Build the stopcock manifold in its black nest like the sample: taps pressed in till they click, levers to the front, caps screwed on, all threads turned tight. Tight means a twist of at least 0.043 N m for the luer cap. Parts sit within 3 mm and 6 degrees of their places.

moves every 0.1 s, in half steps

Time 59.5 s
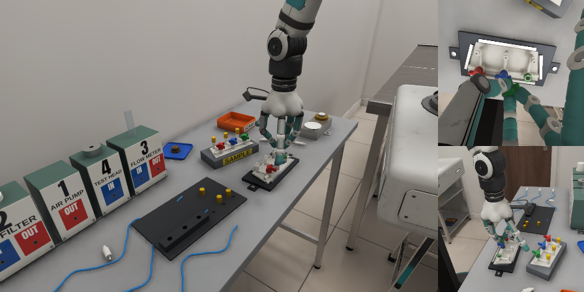C529 R537589416499600499600501500009t500486646i610465632m508508648r492508648l387464629e565436377

R533514531502604499500
R526516523500592500500
R516514512500568500500
R508510506500544500500
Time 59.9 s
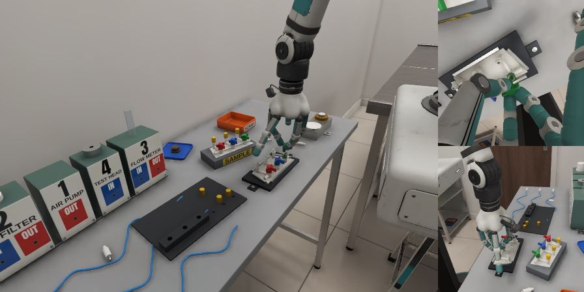C529 R541592420499600499582500443009t500486646i610465632m508508648r492508648l387464629e566438382

R503504501502522499500
R502500499
hold
hold
R501502497500498500500
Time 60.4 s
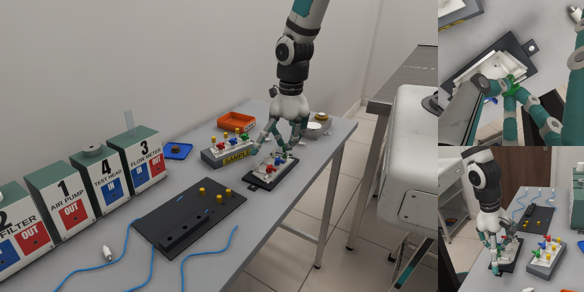C529 R541593420499600500578501438009t500486646i610465632m508508648r492508648l387464629e565438383

R503506495500494500500
R503508495
R503508497
R502510499
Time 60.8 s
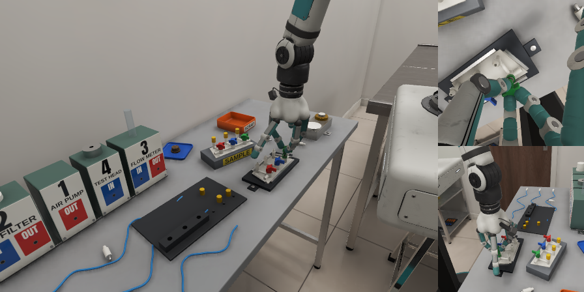C529 R542595420500600500580500440009t500486646i610465632m508508648r492508648l387464629e565439384

R502510499
R502510499
R502510499500498500500
R502510499
